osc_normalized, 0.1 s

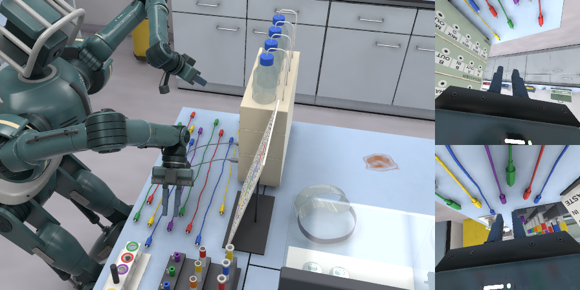R 435 -156 57, 8 -70 -71, 99 11 1, 19. L 410 296 199, 44 56 -70, -78 63 1, 20. Base. Camera 757 -1024 1048, -17 75 -64, 98 21 0

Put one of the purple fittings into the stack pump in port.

[0.000, -0.001, -0.006, -0.003, 0.000, -0.005, 0.65, 0.000, 0.000, 0.000, 0.000, 0.000, 0.000, 0.64, 0.000, 0.000, 0.000]
